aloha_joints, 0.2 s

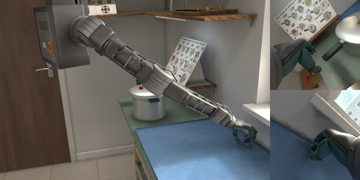R joints 38 45 -62 44 3 -17 83, 634 -564 38, 24 -11 -96, 87 -42 27, 39, tips 15 20 124, 24 74 125, 6 74 125, -10 40 66. L joints 46 66 -59 99 72 -46 0, 565 324 245, 1 0 -100, -87 49 -1, 60, tips 15 -9 124, 21 -84 125, 4 -84 125, -12 -85 122. Torso joints 564. Base. Camera -391 -1279 687, 49 82 -31, 85 -53 -6
[0.804, 1.154, -1.025, 1.734, 1.252, -0.798, 0.000, 0.63, 0.015, -0.009, 0.124, 0.021, -0.084, 0.125, 0.004, -0.084, 0.125, -0.012, -0.085, 0.122, 0.660, 0.781, -1.090, 0.762, 0.055, -0.295, 1.440, 0.41, 0.015, 0.020, 0.124, 0.024, 0.074, 0.125, 0.006, 0.074, 0.125, -0.010, 0.040, 0.066, 0.564, 0.000, 0.000, 0.000]

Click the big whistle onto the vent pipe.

[0.803, 1.154, -1.025, 1.735, 1.253, -0.797, 0.000, 0.63, 0.015, -0.009, 0.124, 0.021, -0.085, 0.125, 0.004, -0.084, 0.125, -0.012, -0.085, 0.121, 0.752, 0.725, -1.235, 0.617, 0.291, -0.238, 1.300, 0.34, 0.015, 0.022, 0.124, 0.024, 0.069, 0.125, 0.006, 0.069, 0.125, -0.010, 0.040, 0.066, 0.564, 0.000, 0.000, 0.000]
